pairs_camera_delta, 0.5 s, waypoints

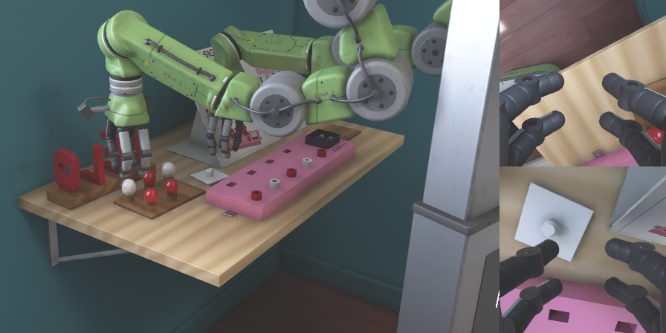R -62 -46 1760, -7 92 38, 34 -33 88, 36, tips 18 -26 147, 18 26 147, -18 26 147, -18 -26 147. L -232 -1 1380, -4 92 40, -46 -37 81, 30, tips 18 23 147, 18 -23 147, -18 -23 147, -18 23 147. Base. Camera 732, 4 -92 -40

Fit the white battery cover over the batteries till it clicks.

R: position x=-52 y=+26 z=-18 rotation rx=+3.2 ry=-19.6 rz=-4.0 grip=+1 thumb thumb_x=+0 thumb_y=+1 thumb_z=+0 index index_x=+0 index_y=+0 index_z=+0 middle middle_x=+0 middle_y=-1 middle_z=+0 ring ring_x=+0 ring_y=+0 ring_z=+0 | L: position x=+0 y=+0 z=+0 grip=+1 thumb thumb_x=+0 thumb_y=+0 thumb_z=+0 index index_x=+0 index_y=+0 index_z=+0 middle middle_x=+0 middle_y=+0 middle_z=+0 ring ring_x=+0 ring_y=+0 ring_z=+0 | base forward=+0 left=+0 turn_left=+0.0
